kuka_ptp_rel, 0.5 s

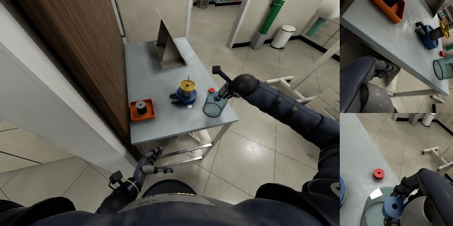R joints 43 56 -49 122 31 -89 96, 531 -269 115, 18 22 -96, 76 -65 0, 31, tips 15 22 125, 21 68 126, 4 68 126, -13 63 122, -27 65 109. L joints -45 24 -30 139 -6 -23 106, 260 10 55, 28 -95 -17, -84 -33 43, 96, tips 15 12 123, 21 -106 124, 4 -106 125, -13 -107 122, -28 -104 102. Torso joints 723. Camera 122 -4 573, 57 -3 -82, -6 -100 0

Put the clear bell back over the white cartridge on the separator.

R: PTP_REL {A1 10.22, A2 -1.38, A3 2.02, A4 0.28, A5 8.99, A6 -6.32, A7 -5.19}
R: GRIP(14.5)
R: SET_thumb({thumb_x 0.2, thumb_y 8.2, thumb_z -1.9})
R: SET_index({index_x -0.8, index_y -5.2, index_z -1.4})
R: SET_middle({middle_x -0.1, middle_y -4.3, middle_z -0.7})
R: SET_ring({ring_x 0.0, ring_y -3.5, ring_z 0.0})
R: SET_little({little_x -0.1, little_y -3.7, little_z 0.0})
L: PTP_REL {A1 -0.05, A2 0.08, A3 0.03, A4 0.28, A5 0.04, A6 -0.18, A7 0.02}
SET_torso({t1 -1.5})
